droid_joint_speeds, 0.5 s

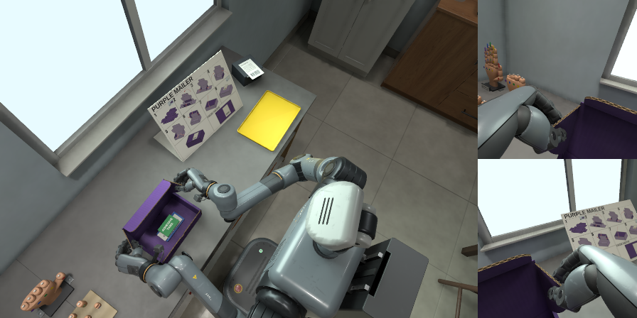R joints 19 27 -58 115 -27 -78 129, 544 -2 175, 56 48 -67, 71 -69 10, 0, tips 18 38 123, 24 56 124, 6 51 124, -13 51 120. L joints -14 11 -8 128 -5 -54 73, 543 255 176, 57 -47 -68, -69 -71 -9, 0, tips 18 -38 123, 24 -55 125, 6 -51 124, -13 -54 120. Torso joints 685. Camera 189 248 1232, 19 -40 -90, -83 -55 6

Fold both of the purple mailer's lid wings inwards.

[0.05, -0.28, -0.09, -0.19, -0.17, -0.27, 0.14, 1.00, -0.004, -0.006, 0.002, 0.000, 0.002, 0.001, 0.000, 0.002, 0.002, 0.000, 0.002, 0.000, -0.05, -0.14, -0.23, -0.03, -0.54, -0.04, 0.39, 1.00, -0.002, 0.005, 0.002, 0.001, -0.002, 0.001, 0.000, -0.004, 0.002, 0.000, 0.000, 0.000, -0.001]
